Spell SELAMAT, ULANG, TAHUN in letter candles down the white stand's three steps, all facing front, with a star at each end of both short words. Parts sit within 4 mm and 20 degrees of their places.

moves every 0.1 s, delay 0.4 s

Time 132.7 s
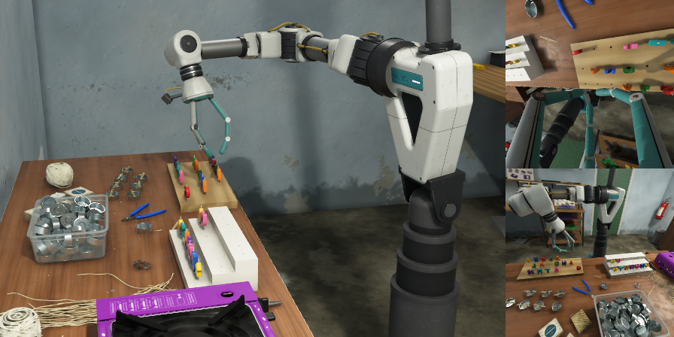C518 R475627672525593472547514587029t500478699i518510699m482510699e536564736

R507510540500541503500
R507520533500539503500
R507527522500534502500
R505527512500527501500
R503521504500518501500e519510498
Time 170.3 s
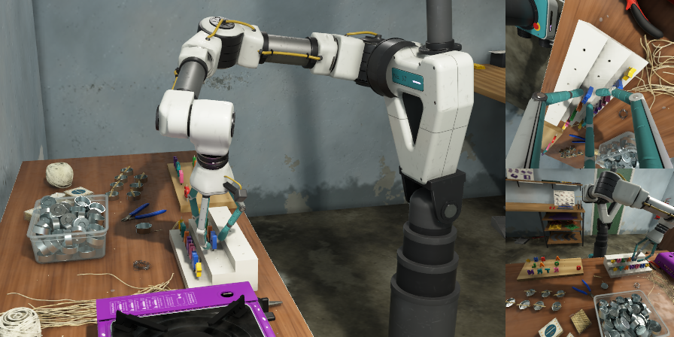C518 R480640563494594535403503476029t500479699i518510700m482510699e483548624

R490481533501520500500e496491532
R488489539500528500500
R487495543500535500500
R487497544500538500500
R487498545500540500500
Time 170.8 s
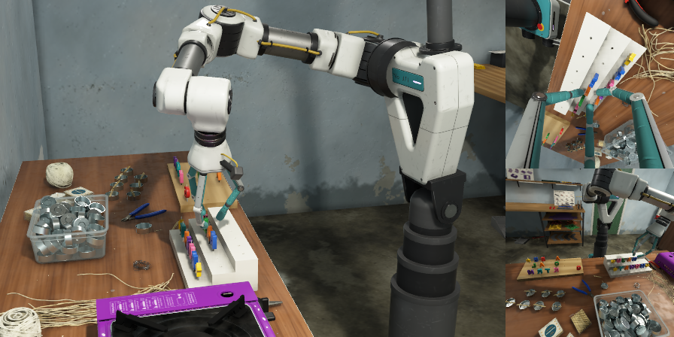C518 R478630568496594535402502483030t500479699i519511699m482510699e483542629

R488499545500541500500
R488500545500541500500e502505551
R489499545500541500500
R490499545500541500500
R490498545500541500500
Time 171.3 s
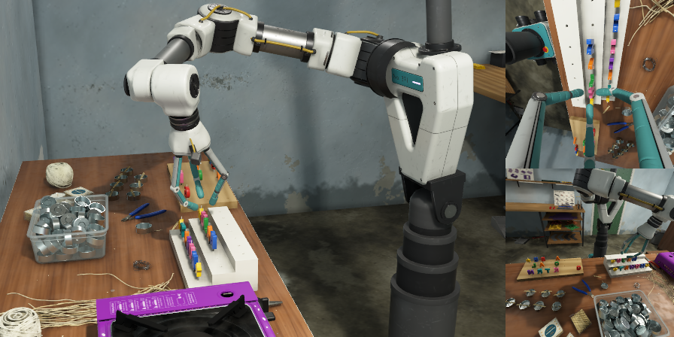C518 R473628589516594531408502540030t500479699i518511699m482510699e481543652

R491499546500541500500
R491499546500541500500
R492499546501541500500e521507556
R493499545501541500500e523506553
R493498544500541500500e526506552
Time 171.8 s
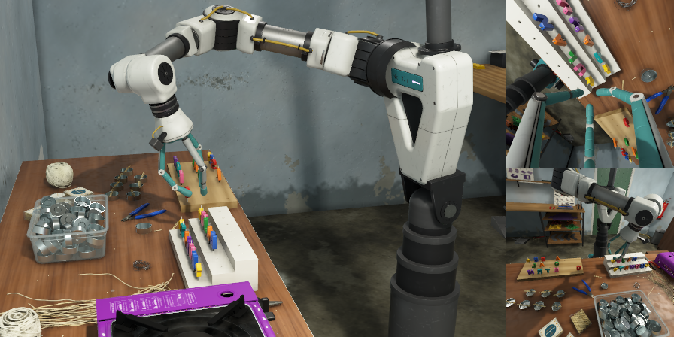C518 R469629607531594516448503585030t500479699i518511699m482510699e485546675

R494499544500540500500
R494498544500540500500
R494499544500541500500
R494499543501541500500
R495499543501541500500
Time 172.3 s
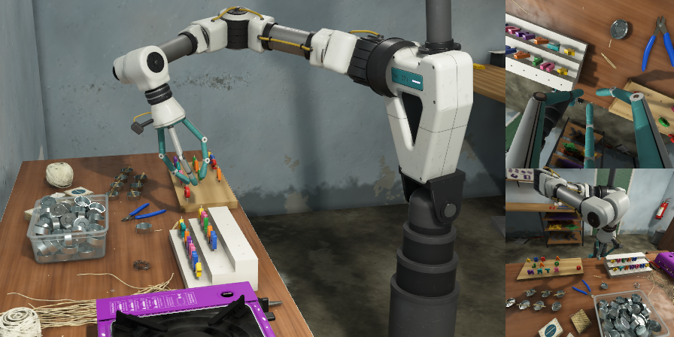C518 R466629623535594497500503600030t500479699i518511699m482510699e493548694

R496500542501541500500
R496503541500541501500
R497511536500539500500
R497519530500536500500
R499524519501530500500
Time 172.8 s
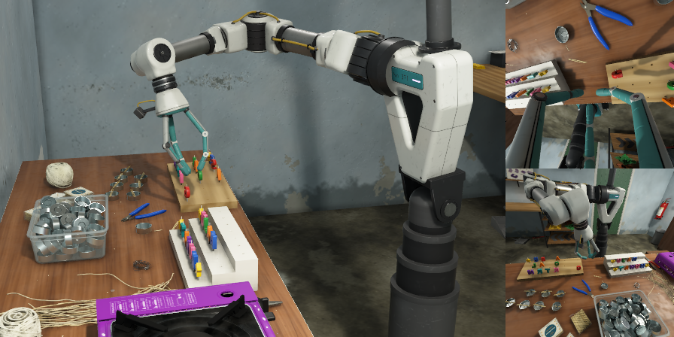C518 R462629643526594477561503579030t500479699i518511699m482510699e511554718

R501523509501523500500
R502517502
R502511500500506500500
R501505499
R501502499500501501500
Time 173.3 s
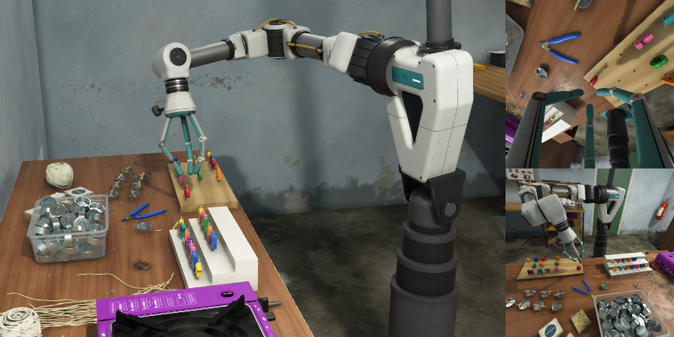C518 R460636654512594468592502540030t500479699i518511699m482510699e524560729

hold
hold
hold
hold
hold
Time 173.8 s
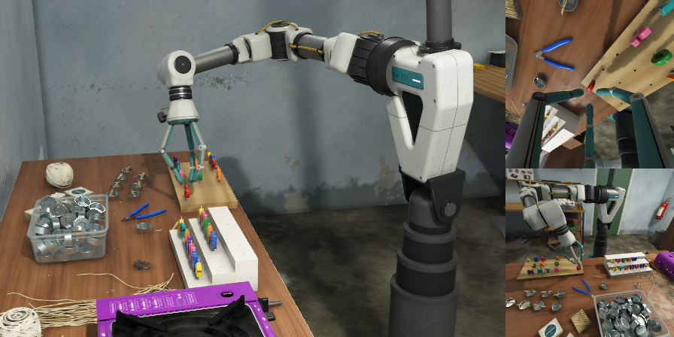C518 R460640654510594467594503535030t500479699i518511699m482510699e525561730

R502509501t500504500i496498500m503498500
R502519501m504498500
R502524501t500504500i496497500
R502520500t500504500i496497500m504498500
R502512500t500504500i496497500
R502505500500500500500t500504500i496498500m503498500
Rt500499500i496498500m503498500
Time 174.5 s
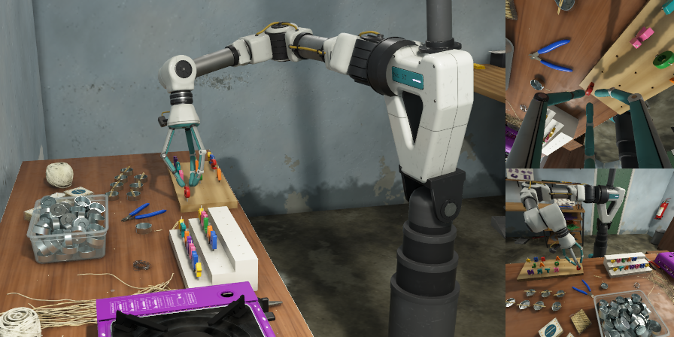C518 R460645654509594467594503535021t500483699i515509699m485508699e525562730

Ri496498500m503498500
Ri496498500m504498500
Ri496498500
Ri496498500m504498500
Ri496497500
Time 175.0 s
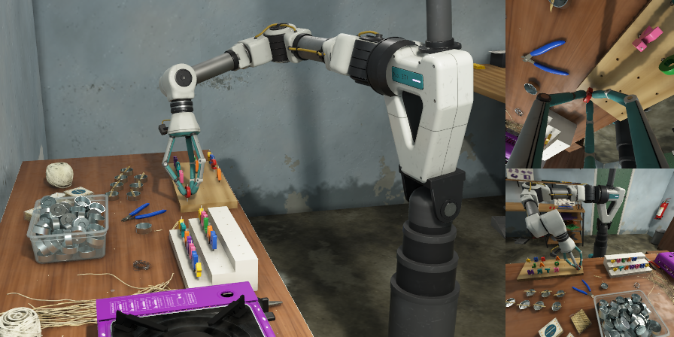C518 R460648654510594467594503535013t500485700i509505699m490506699e525562730

Ri500499500m504498500
Rm504498500
Rt500504499i494497497m504498498
Rt500509497i488493495m509495495
R501496499
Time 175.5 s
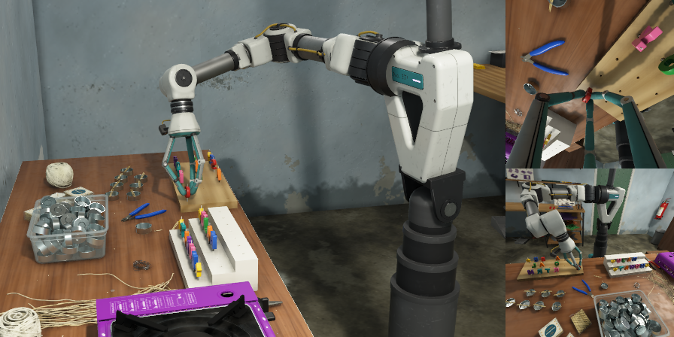C518 R460648654510594467594503535007t500483700i505503700m494503700e525562730

R501491499i489494495m509495496
R501481497i489494495
R502469495t500508498
R504460489500497500500i488493495m510495496
R505457482500492500500e490489494
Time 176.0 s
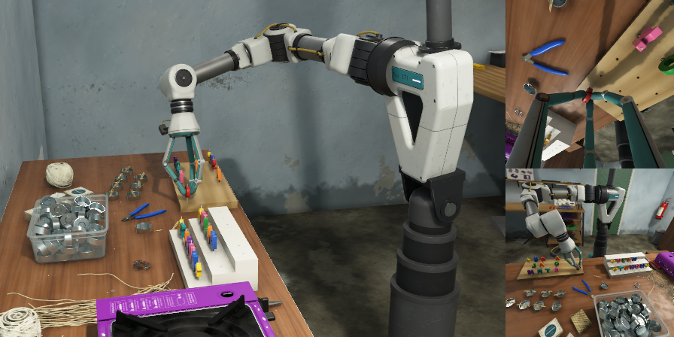C518 R460648654510594467594503535004t500485699i504502699m495503699e525562730

R507460473500484500500m510494496e481484488
R506465466500475500500
R507471461500467500500t500509497m511494495
R508477457500462500500i487492494
R509482453500460499500
